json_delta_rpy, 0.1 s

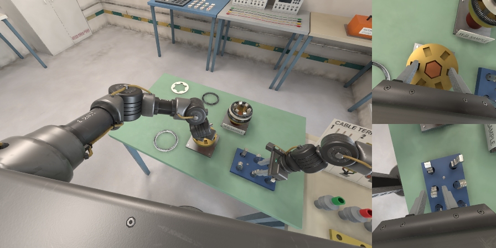R 400 -269 100, 9 35 -93, 97 -26 0, 40. L 540 -6 87, 44 -12 -89, -26 -97 0, 76. Base. Camera 121 13 757, 56 11 -82, 19 -98 0

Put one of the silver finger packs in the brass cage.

{"right": {"position": {"x": -0.9, "y": -0.4, "z": -2.7}, "rotation": {"roll": -0.2, "pitch": 0.0, "yaw": 0.0}}, "left": {"position": {"x": -0.4, "y": 0.2, "z": 4.0}}}
